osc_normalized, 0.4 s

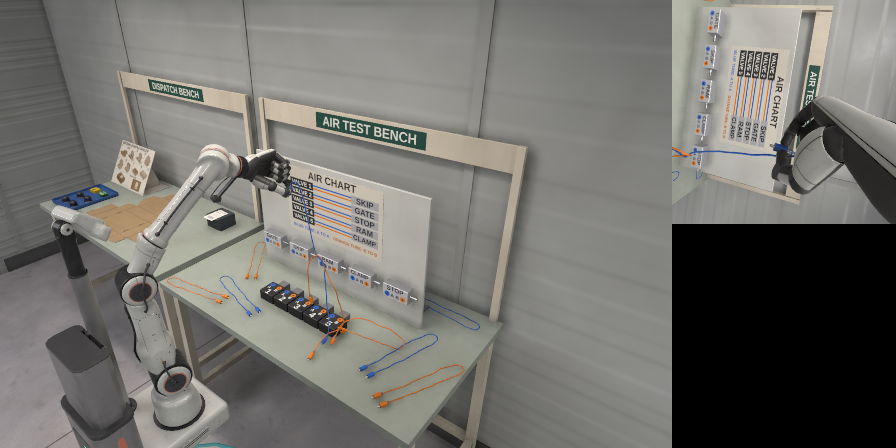R 537 -139 1464, 56 -63 -54, 77 63 6, 0, tips 26 51 155, 27 79 157, 9 65 89, -14 62 79, -31 60 72. Base. Camera -444 -1140 2063, 68 57 -46, 63 -77 -2

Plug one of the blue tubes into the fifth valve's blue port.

[-0.090, 0.407, 0.285, -0.212, -0.087, 0.083, 1.00, 0.000, 0.000, 0.000, 0.000, 0.000, 0.000, 0.000, 0.000, 0.000, 0.000, 0.000, 0.000, 0.000, 0.000, 0.000, 0.000, 0.000, 0.000]
